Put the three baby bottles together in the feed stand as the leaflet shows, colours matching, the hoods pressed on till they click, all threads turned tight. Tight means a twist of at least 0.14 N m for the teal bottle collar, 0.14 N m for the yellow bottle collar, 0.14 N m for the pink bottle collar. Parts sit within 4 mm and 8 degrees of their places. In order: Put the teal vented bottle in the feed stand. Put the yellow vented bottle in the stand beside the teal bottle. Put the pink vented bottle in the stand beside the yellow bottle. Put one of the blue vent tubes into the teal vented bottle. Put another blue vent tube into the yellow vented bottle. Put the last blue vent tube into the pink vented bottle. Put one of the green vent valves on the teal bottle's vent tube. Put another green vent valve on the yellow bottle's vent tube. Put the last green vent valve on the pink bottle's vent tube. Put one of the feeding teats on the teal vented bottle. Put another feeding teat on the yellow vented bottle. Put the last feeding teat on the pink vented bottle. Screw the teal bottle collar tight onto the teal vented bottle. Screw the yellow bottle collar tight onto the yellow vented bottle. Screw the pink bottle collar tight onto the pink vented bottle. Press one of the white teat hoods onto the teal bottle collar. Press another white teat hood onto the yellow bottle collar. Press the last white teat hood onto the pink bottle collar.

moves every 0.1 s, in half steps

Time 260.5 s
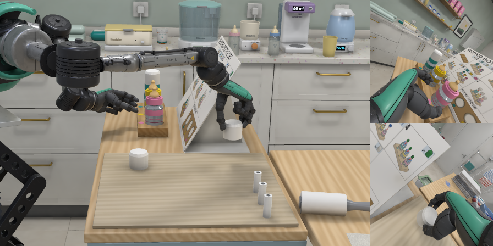C519 R534636634501600500589499546044t515517624i524577625m506576625r490541557l478541552e446584574 L466645699593536508508500400066t515494624i524413626m507412625r490460566l478461559e399598741

R395468494501496503500r500501499l500501499
R395472509501496503500
R399474528499494502500e453524473
R409474552498494503500r499501499e477514487
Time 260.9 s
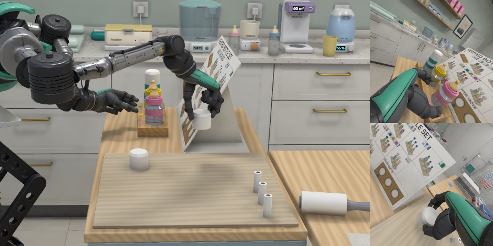C519 R513630637502600500587499549044t515517624i524577625m506576625r490542556l478542551e433590565 L466644699593536508508500400066t515494624i524413626m507412625r490460566l478461559e399598741

R420472572499494504500e503502502
R434472586501494503500e526488515
R444474593
R454476600499496502500
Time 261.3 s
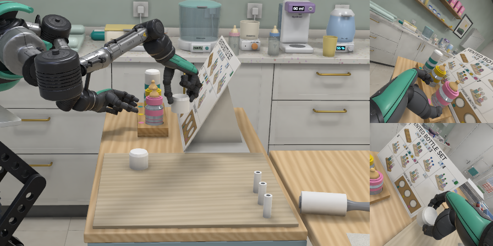C519 R500624654501600500586500551044t515517624i524577625m506576625r489543556l478542551e436588567 L466645699593536508508500400066t515494624i524413626m507412625r490460566l478461559e399598741

R460478601499494502500
R465478605502494501500
R470476605502496501500
R470476605502496501500
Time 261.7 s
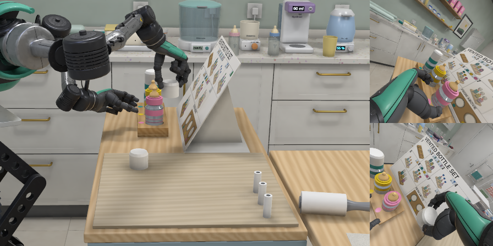C519 R493620676500600500584500554044t515517624i524577625m506576625r489543556l478542551e450580578 L466645699593536508508500400066t515494624i524413626m507412625r490460566l478461559e399598741

R471476604500496500500e555448576
R471476604500496500500e550450582
R471476604501496498500e543452590
R468482604502496501500
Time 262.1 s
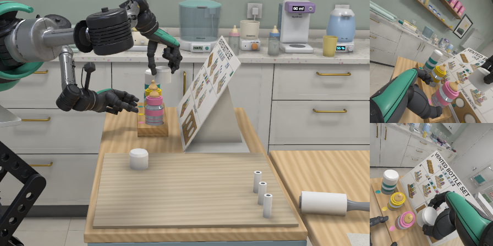C519 R487615698500600500582500557044t515517624i524577625m506576625r489543556l478542551e461570595 L466645699593536508508500400066t515494624i524413626m507412625r490460566l478461559e399598741

R470484605502496501500
R470496605500496500500
R472510599501496498500
R479532570e511494566
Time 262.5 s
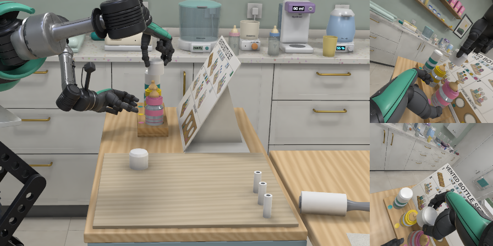C519 R481616719500600500581501559044t515517624i524577625m506576625r489543556l478542551e466564616 L466645699593536508508500400066t515494624i524413626m507412625r490460566l478461559e399598741

R489548538
R497546512
R500532500
R501516498
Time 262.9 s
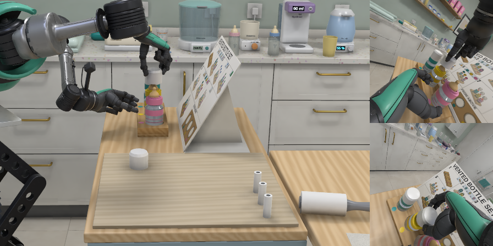C519 R481624722500600500581500559044t515517624i524577625m506576625r489543556l478542551e467566622 L466645699593536508508500400066t515494624i524413626m507412625r490460566l478461559e399598741

R500508500
R500506500
hold
hold
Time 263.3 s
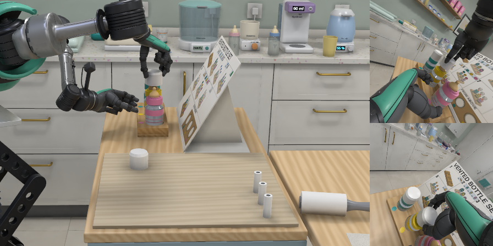C519 R481625722500600500581500559044t515517624i524577625m506576625r489543556l478542551e468567622 L466645699593536508508500400066t515494624i524413626m507412625r490460566l478461559e399598741

hold
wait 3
R497506498
R495514497
R495518497
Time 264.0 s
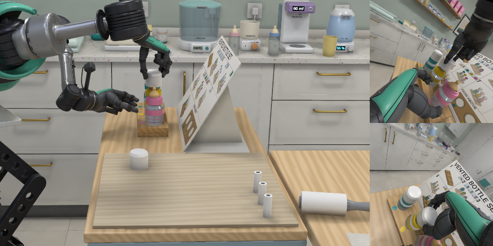C519 R480626721500600500581500559044t515517624i524577625m506576625r489543556l478542551e468567621 L466645699593536508508500400066t515494624i524413626m507412625r490460566l478461559e399598741

R497516501
R499512502
R500508500
hold
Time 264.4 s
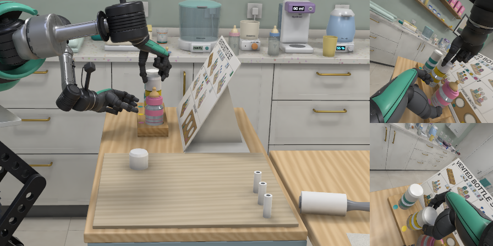C519 R480629721500600500581500559044t515517624i524577625m506576625r489543556l478542551e468568622 L466645699593536508508500400066t515494624i524413626m507412625r490460566l478461559e399598741

hold
R500500500
hold
Rt501516497i498492499m500492498r500500501l501499501
R500504500t502530492i498485497m500485495
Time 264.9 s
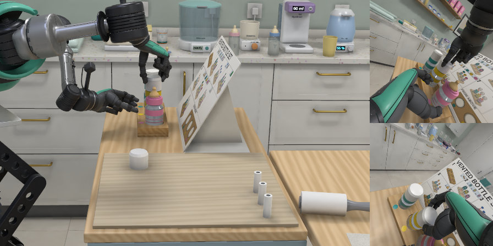C519 R480629721500600500581500559044t515518624i523577625m506576625r489542556l478542551e468568622 L466645699593536508508500400066t515494624i524413626m507412625r490460566l478461559e399598741

R500508500t504544483i497477494m500478492
R500512500t504545483i498476494m500477492
R500518500t504545482i498475494m499476492r500501499
R500522500l500500499
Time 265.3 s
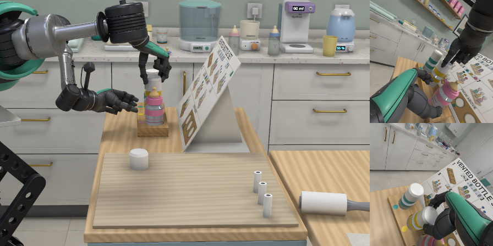C519 R480630721501600501581499559042t514519624i524576625m506576625r490543557l478541552e468569622 L466644698593535508508500400066t515494624i524413626m507412625r490460566l478461559e399598741

R500526500t505545482
R501528498
R501526498
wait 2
R501518498
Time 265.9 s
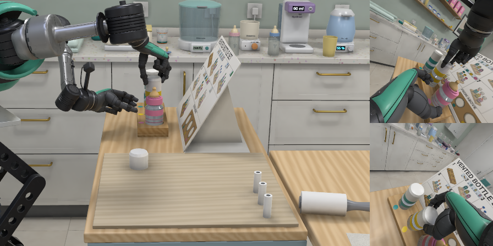C519 R480631722501600501581498559042t514519624i524576625m506575625r490543556l478541551e468569622 L466644698593535508508500400066t515494624i524413626m507412625r490460566l478461559e399598741

R501512498
R501506498e499494502
R501500498
R498496499
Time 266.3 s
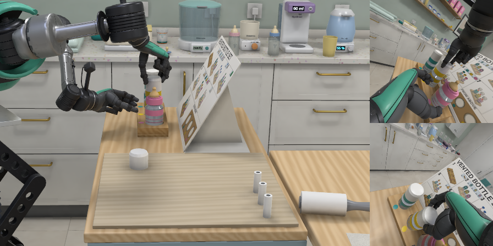C519 R480630721500600500581499559042t514519624i524576625m506575625r490543556l478541551e468568622 L466644699593536508508500400066t515494624i524413626m507412625r490460566l478461559e399598741

R498494499
R500490500
R500490500
hold
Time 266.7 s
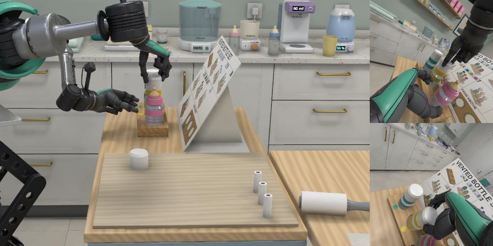C519 R480629721500600500581500559042t514519624i524575625m506575625r490543556l478541551e468568622 L466645699593536508508500400066t515494624i524413626m507412625r490460566l478461559e399598741

hold
hold
R498504499t503525494i499488498m500488497
R498508499t499500500i500499500m500499500
Rt500499500i500501500m500501500
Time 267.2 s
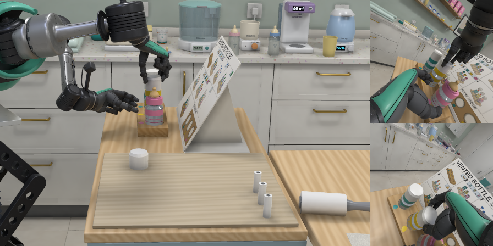C519 R480630721500600500581500559044t514517625i524576626m506576626r490543556l478541551e468568622 L466644699593536508508500400066t515494624i524413626m507412625r490460566l478461559e399598741

Rt500499500i500502500m500502500
Rt500500499i500502500m500502500
R500500500t500499500i500503500m500502500
Rt501491500i500508500m500508500r500498503l500500502
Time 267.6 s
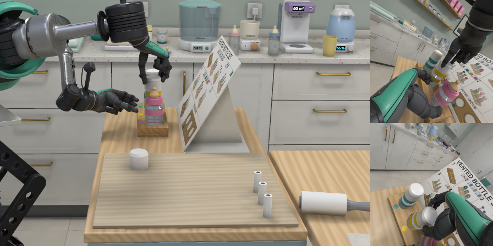C519 R480630721500600500581500559048t514515624i524579626m506578626r490543556l478541551e468568622 L466644699593536508508500400066t515494624i524413626m507412625r490460566l478461559e399598741

Rt501493500r500499503l500499503
R500496500t501498500i499502500m500503500r500498506l501498506
R500478500t500496500i499504500m500505500r500500504l501499504
R499456494500498500500t500494500i500506500m500507500r500500502l500500503
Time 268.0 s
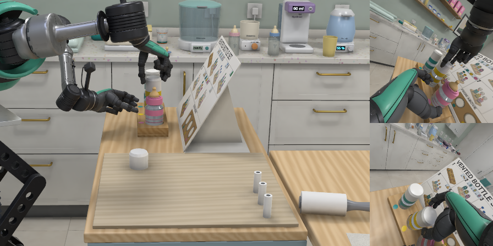C519 R480629721500600500581500559061t515509624i524585626m506585626r490541562l478539556e468568622 L466645699593536508508500400066t515494624i524413626m507412625r490460566l478461559e399598741

R498438474500490500500i500505500m500505500r500500502l500500502
R497436447500480500500r500500502
R496458420500472500500l501500502e478506401
R495486405500466500500r500500502e469524385
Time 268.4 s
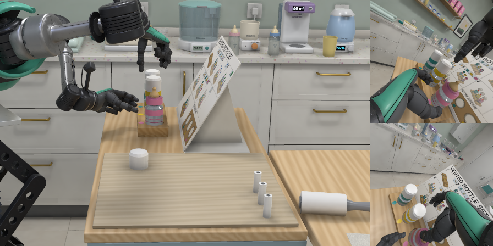C519 R480617712500600500573499568072t515504624i524590626m506590626r490541564l478539558e465567608 L466644699593536508508500400066t515494624i524413626m507412625r490460566l478461559e399598741

R495510397499462502500l501500501e460540384
R495520397499462502500e451548387
R495530397498462499500r500499501e439550394
R495532397498462499500
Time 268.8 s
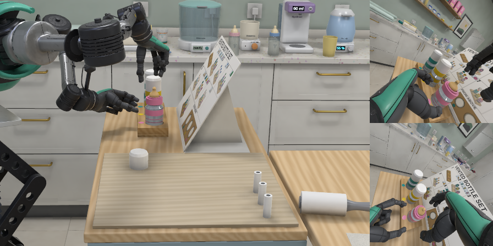C519 R479621691501600500552499585072t515503624i524590626m506590626r490541565l479539559e455576585 L466644699593536508508500400066t515494624i524413626m507412625r490460566l478461559e399598741

R494534399499462502500
R495534397499464502500
R496534398499464502500
R495532397497462501500
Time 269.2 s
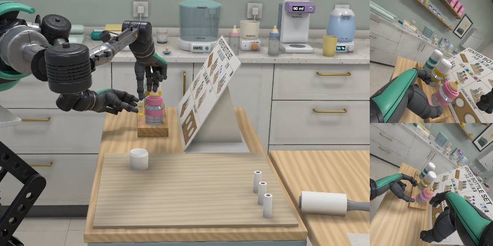C519 R477627669500600501528499596072t515503624i524590626m506590626r490540566l479539559e439587569 L466645699593536508508500400066t515494624i524413626m507412625r490460566l478461559e399598741

R495532397497462501500
R495534397499462502500e434534470
R496534398499462502500e441532477
R496536398497462501500e449524482
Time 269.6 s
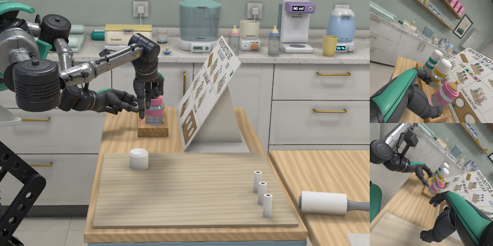C519 R476634649501600501501499600072t515503624i524590626m506590626r490540566l479539559e424594561 L466644699593536508508500400066t515494624i524413626m507412625r490460566l478461559e399598741

R496540398496464502500e457520488
R496540403496466502500
R498538421499472502500
R498538443499478502500
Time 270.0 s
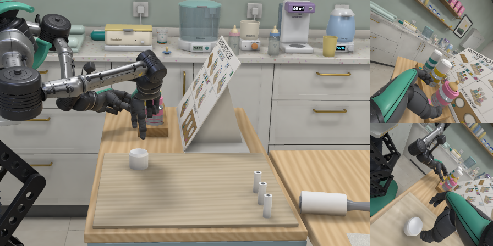C519 R475642629501600501477499597072t515503624i524590626m506590626r490540566l479539559e416597559 L466644699593536508508500400066t515494624i524413626m507412625r490460566l478461559e399598741

R498532467497488501500
R499524487
R499516497497498501500
R500508500
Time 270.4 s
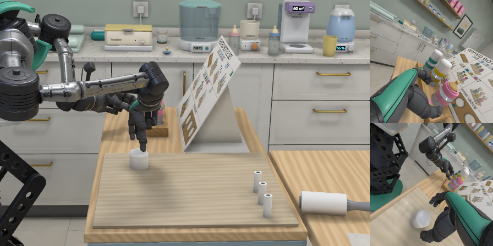C519 R475647625500600500472500596072t515503624i524590626m506590626r490540566l479539559e415597559 L466645699593536508508500400066t515494624i524413626m507412625r490460566l478461559e399598741

R500504500
hold
hold
R500500500
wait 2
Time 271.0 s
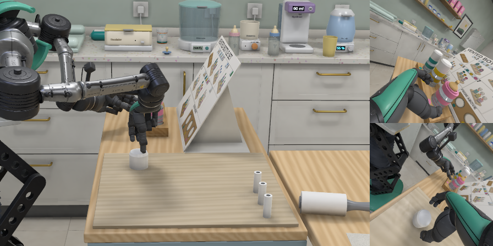C519 R475648625500600500472500596072t515503624i524590626m506590626r490540566l479539559e415597559 L466645699593536508508500400066t515494624i524413626m507412625r490460566l478461559e399598741

R499514502t500506500i500496500m500495500
R497528501t500511500i500490500m500489500
R497534501t500512500i500490500m500488500
R500530500t500511500i500490500m500488500
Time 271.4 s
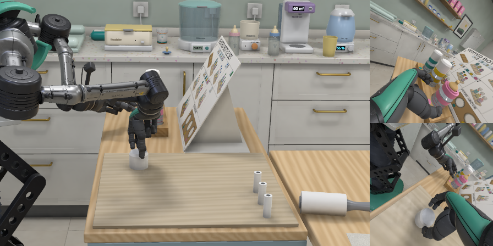C519 R475654625500600500472500596051t515514624i524580626m506579626r490540566l479539559e415597559 L466645699593536508508500400066t515494624i524413626m507412625r490460566l478461559e399598741

R500520500t500510500i500490500m500494500
R500512500t500498500i500495500
Rt500500499i500499499m500498499
Rt501505499i500498499m500496499r500500499l500500499
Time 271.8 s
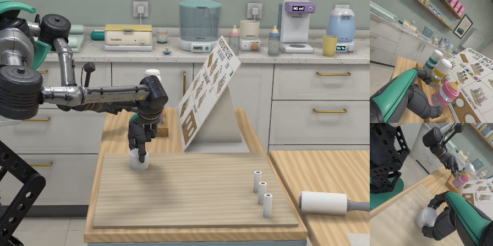C519 R475656625500600500471500596047t515514624i524576625m506576625r490540566l479539559e416596559 L466644699593536508508500400066t515494624i524413626m507412625r490460566l478461559e399598741

Rt501512498i500497499m500495498r500500497l500500497
Rt501513499i499496500m500494499
R500496500i499495500r500500497
R499476502m500493499r500500497l501501498e496508499
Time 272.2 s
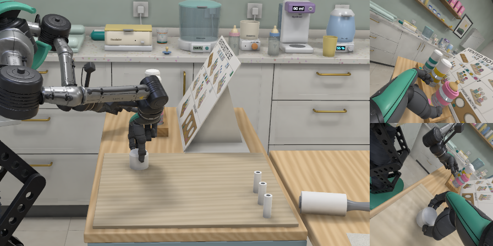C519 R475655625500600500472500596045t515516624i524576626m506576626r490540562l479540556e416596559 L466644699593536508508500400066t515494624i524413626m507412625r490460566l478461559e399598741

R499452504i500494499l501501498
R500424517500496500500r500500497l501501498
R502406533500492500500t500512498l500500498
R503408555500486500500r500501497l500500498
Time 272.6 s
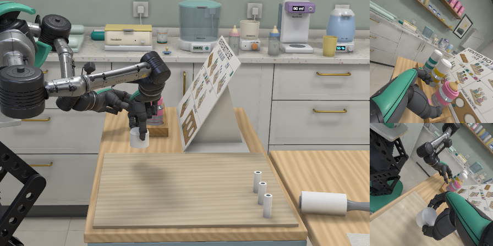C519 R475639630501600500468500595044t515516624i524575625m506575626r490540559l479540554e418596559 L466644699593536508508500400066t515494624i524413626m507412625r490460566l478461559e399598741

R507420575500480500500
R510436592499476502500r500501498l500501498
R509450600499472502500
R509462608502472501500
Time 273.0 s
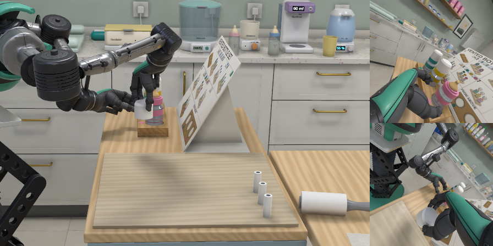C519 R477627649500600499451501587044t515516624i524575625m507575626r490541557l478541551e435588566 L466645699593536508508500400066t515494624i524413626m507412625r490460566l478461559e399598741

R510470610503472499500r500501499
R510474610501470498500
R510474610500470500500e578446592
R509476612500470500500e571446599
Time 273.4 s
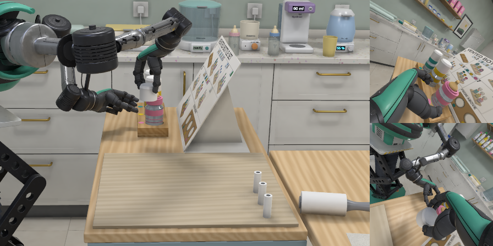C519 R479621672499600499434500575044t515516624i524575625m507575626r490542556l478541551e454578583 L466644699593536508508500400066t515494624i524413626m507412625r490460566l478461559e399598741

R511476612501472498500e561452606
R509482612503470499500e552462615
R509490608503472499500
R508506588501478498500
